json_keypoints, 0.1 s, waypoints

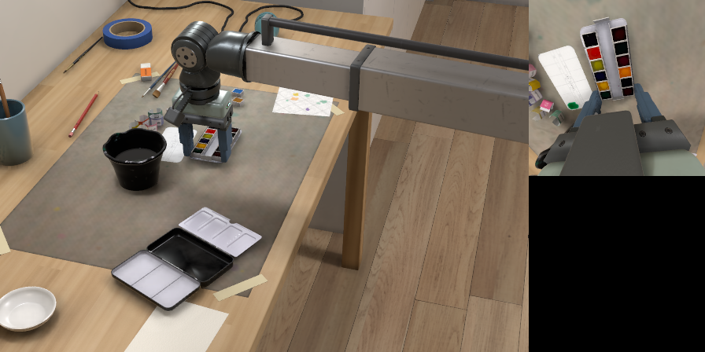R 603 -739 773, -6 -6 -100, -71 71 0, 61. Camera 1116 471 1634, -38 -73 -58, -88 47 -1
{"arm": {"points": [610.7, -731.7, 892.6, 631.7, -767.7, 773.0, 574.2, -710.1, 773.2]}}

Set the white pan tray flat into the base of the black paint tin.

{"arm": {"points": [612.4, -718.8, 916.5, 633.3, -754.0, 797.0, 577.5, -698.8, 796.8]}}
